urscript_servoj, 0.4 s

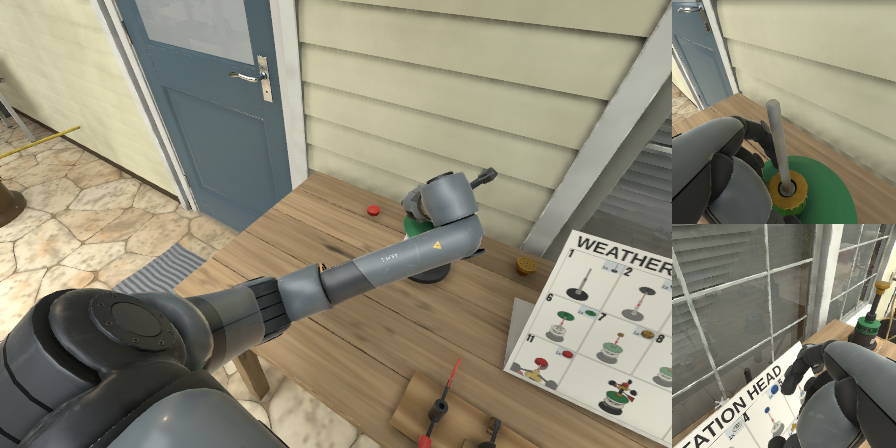R joints 23 68 -13 126 39 -90 115, 595 -324 1082, 46 33 -82, 48 -87 -9, 25, tips 17 18 108, 26 74 109, 6 44 75, -13 40 67. L joints 32 21 -31 94 -4 -93 112, 670 171 918, 41 -25 -88, -40 -91 7, 28, tips 17 -16 108, 27 -77 110, 6 -44 74, -13 -40 67. Torso joints 644. Base. Head 36 44. Camera 117 48 1402, 58 42 -69, 58 -81 0
servoj([0.3958, 1.1851, -0.2265, 2.1949, 0.6723, -1.5621, 1.9997]) # right
rq_move(190) # right
set_thumb([0.017, 0.018, 0.108]) # right
set_index([0.026, 0.074, 0.109]) # right
set_middle([0.006, 0.044, 0.075]) # right
set_ring([-0.013, 0.040, 0.067]) # right
servoj([0.5527, 0.3732, -0.5466, 1.6475, -0.0696, -1.6215, 1.9504]) # left
rq_move(180) # left
set_thumb([0.017, -0.016, 0.108]) # left
set_index([0.027, -0.077, 0.110]) # left
set_middle([0.006, -0.044, 0.074]) # left
set_ring([-0.013, -0.040, 0.067]) # left
set_torso([0.644])
set_base([0.000, 0.000, 0.0000])
set_head([0.6218, 0.7682])

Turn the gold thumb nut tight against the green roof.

rq_move(189) # right
set_index([0.027, 0.074, 0.109]) # right
set_ring([-0.013, 0.041, 0.066]) # right
servoj([0.6667, 0.2126, -0.5458, 1.4277, -0.2144, -1.8491, 2.2416]) # left
rq_move(179) # left
set_thumb([0.017, -0.015, 0.107]) # left
set_index([0.027, -0.077, 0.109]) # left
set_ring([-0.013, -0.040, 0.066]) # left
set_base([0.000, 0.000, -0.0002])
